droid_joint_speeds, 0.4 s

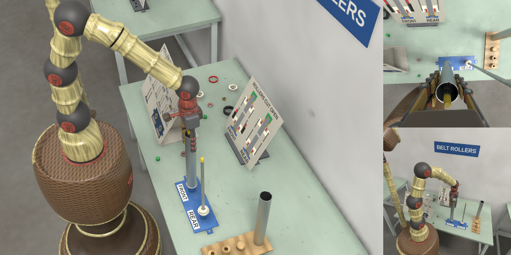R joints 0 2 12 117 0 49 -29, 476 -1 310, 1 0 -100, 48 -88 1, 41. Torso joints 164. Base. Camera 691 -1049 1539, -13 67 -73, 99 16 -3

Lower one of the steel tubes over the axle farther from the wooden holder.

[0.00, -0.02, -0.01, 0.00, 0.00, 0.01, 0.00, 0.61, 0.000, 0.000, 0.000, 0.000]
